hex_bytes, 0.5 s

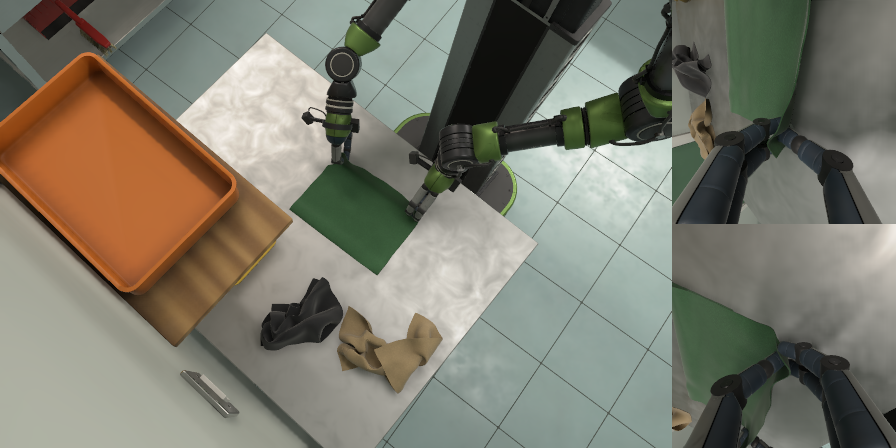R 5 1297 550, 4 96 -29, 22 27 94, 0, tips 0 -6 145, 12 2 146, -12 5 147. L 176 1293 412, -42 77 -48, 48 64 60, 0, tips 0 2 145, 12 -5 146, -12 -4 147. Base. Camera 2141, 0 96 28, 100 0 0

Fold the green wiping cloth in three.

7BF8937C6800800800C0D8006AC8568009408318009328318028037C0800800800BFD8009808528006C38328006C283B800800800
